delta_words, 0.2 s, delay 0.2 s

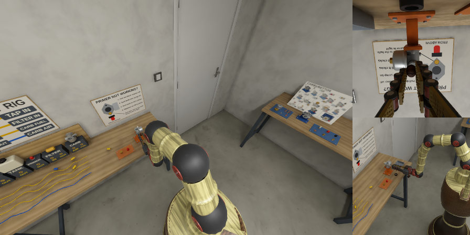R -292 866 631, -58 4 81, -81 0 -58, 16. Base. Camera 1840, 0 71 70, 100 0 0

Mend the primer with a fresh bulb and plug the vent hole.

R right 37 down 9 away 8 tipnear 13 cw 2 tipright 9 close 6 B500500500
